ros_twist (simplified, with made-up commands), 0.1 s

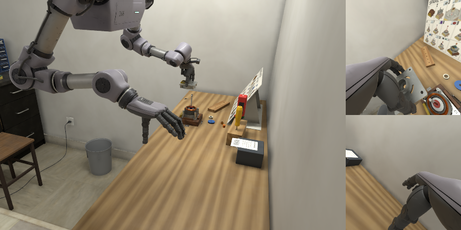R 322 -291 287, 35 -8 -93, 93 13 34, 96, tips 15 -12 123, 26 105 124, 5 106 125, -16 106 122, -40 102 103. L 207 475 225, 0 0 -100, -1 -100 0, 82, tips 15 1 124, 25 -96 125, 5 -97 125, -12 -43 55, -28 -40 51. Base. Camera 544 -919 658, -27 87 -41, 95 31 3

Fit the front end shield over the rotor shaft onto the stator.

right_twist: {linear: {x: 0.000, y: 0.000, z: 0.000}, angular: {x: 0.00, y: 0.00, z: 0.00}}
right_gripper: {position: 0.096}
right_thumb: {thumb_x: 0.000, thumb_y: 0.000, thumb_z: 0.000}
right_index: {index_x: 0.000, index_y: 0.000, index_z: 0.000}
right_middle: {middle_x: 0.000, middle_y: 0.000, middle_z: 0.000}
right_ring: {ring_x: 0.000, ring_y: 0.000, ring_z: 0.000}
right_little: {little_x: 0.000, little_y: 0.000, little_z: 0.000}
left_twist: {linear: {x: -0.001, y: -0.001, z: -0.055}, angular: {x: 0.00, y: 0.00, z: 0.00}}
left_gripper: {position: 0.068}
left_thumb: {thumb_x: 0.000, thumb_y: 0.000, thumb_z: 0.000}
left_index: {index_x: 0.000, index_y: 0.000, index_z: 0.000}
left_middle: {middle_x: 0.000, middle_y: 0.000, middle_z: 0.000}
left_ring: {ring_x: 0.000, ring_y: 0.000, ring_z: 0.000}
left_little: {little_x: 0.000, little_y: 0.000, little_z: 0.000}
cmd_vel: {linear: {x: 0.000, y: 0.000}, angular: {z: 0.00}}
